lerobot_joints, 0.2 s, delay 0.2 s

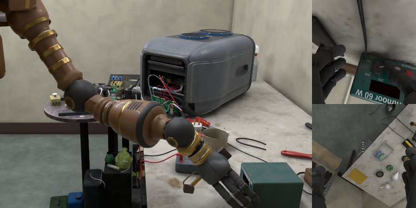R joints 113 -21 3 9 -115 -67, 666 12 555, 0 0 -100, 0 100 0, 126, tips 0 -75 145, 23 74 147, 0 74 147, -23 74 147. L joints 28 13 62 -12 -49 -40, 748 449 35, 63 37 -69, -66 72 -21, 62, tips 0 42 145, 23 -38 147, 0 -38 147, -23 -38 147. Torso joints 751. Camera 1082 -281 544, -62 71 -33, 75 66 3
{"right_j1.pos": 113.2, "right_j2.pos": -20.7, "right_j3.pos": 3.1, "right_j4.pos": 8.8, "right_j5.pos": -114.7, "right_j6.pos": -67.2, "right_grip.pos": 100, "right_thumb_x.pos": 0.0, "right_thumb_y.pos": -75.3, "right_thumb_z.pos": 145.1, "right_index_x.pos": 23.0, "right_index_y.pos": 73.6, "right_index_z.pos": 146.7, "right_middle_x.pos": 0.0, "right_middle_y.pos": 73.6, "right_middle_z.pos": 146.7, "right_ring_x.pos": -23.0, "right_ring_y.pos": 73.6, "right_ring_z.pos": 146.7, "left_j1.pos": 28.2, "left_j2.pos": 13.2, "left_j3.pos": 62.0, "left_j4.pos": -12.0, "left_j5.pos": -49.3, "left_j6.pos": -39.6, "left_grip.pos": 49, "left_thumb_x.pos": 0.0, "left_thumb_y.pos": 41.8, "left_thumb_z.pos": 144.9, "left_index_x.pos": 23.0, "left_index_y.pos": -37.9, "left_index_z.pos": 146.7, "left_middle_x.pos": 0.0, "left_middle_y.pos": -37.9, "left_middle_z.pos": 146.7, "left_ring_x.pos": -23.0, "left_ring_y.pos": -37.9, "left_ring_z.pos": 146.7, "t1.pos": 751.3}

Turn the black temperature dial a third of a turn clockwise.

{"right_j1.pos": 113.1, "right_j2.pos": -20.7, "right_j3.pos": 3.1, "right_j4.pos": 8.8, "right_j5.pos": -114.7, "right_j6.pos": -67.2, "right_grip.pos": 100, "right_thumb_x.pos": 0.0, "right_thumb_y.pos": -75.3, "right_thumb_z.pos": 145.1, "right_index_x.pos": 23.0, "right_index_y.pos": 73.6, "right_index_z.pos": 146.8, "right_middle_x.pos": 0.0, "right_middle_y.pos": 73.6, "right_middle_z.pos": 146.8, "right_ring_x.pos": -23.0, "right_ring_y.pos": 73.6, "right_ring_z.pos": 146.8, "left_j1.pos": 28.2, "left_j2.pos": 13.4, "left_j3.pos": 63.5, "left_j4.pos": -11.6, "left_j5.pos": -50.7, "left_j6.pos": -40.2, "left_grip.pos": 37, "left_thumb_x.pos": 0.0, "left_thumb_y.pos": 36.0, "left_thumb_z.pos": 144.0, "left_index_x.pos": 23.0, "left_index_y.pos": -38.1, "left_index_z.pos": 146.9, "left_middle_x.pos": 0.0, "left_middle_y.pos": -38.1, "left_middle_z.pos": 146.9, "left_ring_x.pos": -23.0, "left_ring_y.pos": -38.1, "left_ring_z.pos": 146.9, "t1.pos": 751.4}
